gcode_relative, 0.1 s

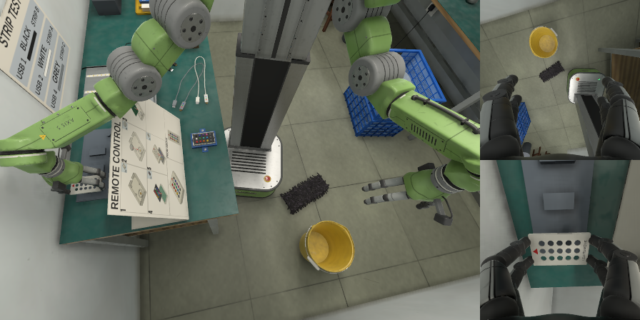R 432 -592 847, 0 0 -100, -23 97 0, 88, tips 18 -52 147, 18 52 147, -18 52 147, -18 -52 147. L 432 342 1016, 0 0 -100, 0 -100 0, 126, tips 18 74 147, 18 -74 147, -18 -74 147, -18 74 147. Base. Camera 613 -119 1584, -40 4 -92, -7 99 8

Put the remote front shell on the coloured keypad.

T1 G91 G1 X4.7 Y2.5 Z12.8 A0.0 B0.0 C0.0 S73.5
T1 M100 (thumb) 0.0 -2.1 0.0
T1 M100 (index) 0.0 3.5 0.0
T1 M100 (middle) 0.0 3.4 0.5
T1 M100 (ring) 0.0 -3.6 0.0
